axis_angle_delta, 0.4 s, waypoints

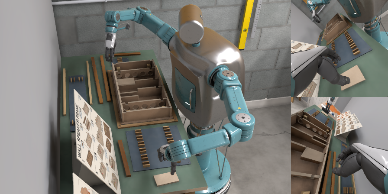R 423 -331 172, 0 0 -100, 64 77 0, 22, tips 15 28 125, 21 65 126, 4 65 125. L 487 404 65, -1 -1 -100, 5 100 -1, 66, tips 15 -7 125, 21 -87 126, 4 -87 125. Base. Camera 1039 1253 1197, -37 -70 -61, -89 46 1

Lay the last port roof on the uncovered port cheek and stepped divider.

right position: 0.0 0.0 0.0; gripper: 2.2; thumb: 0.0 0.0 0.0; index: 0.0 0.0 0.0; middle: 0.0 0.0 0.0
left position: 1.4 1.4 -3.7; rotation: 0.04 -0.07 -1.00 8.4; gripper: 6.6; thumb: 0.0 0.0 0.0; index: 0.0 0.0 0.0; middle: 0.0 0.0 0.0
